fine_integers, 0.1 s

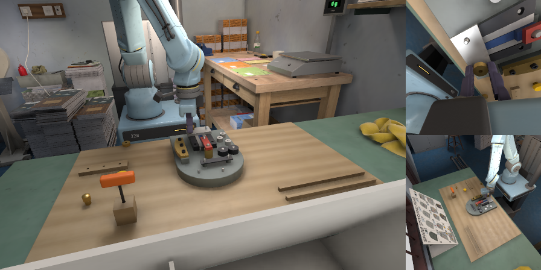R 398 141 76, 0 1 -100, 98 -22 0, 24. Camera 1021 46 349, -88 19 -44, 23 97 -4
39849,14109,7617,-24488,-19588,-45,2375

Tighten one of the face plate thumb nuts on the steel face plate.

40118,14491,7617,-28479,-13249,-23,0
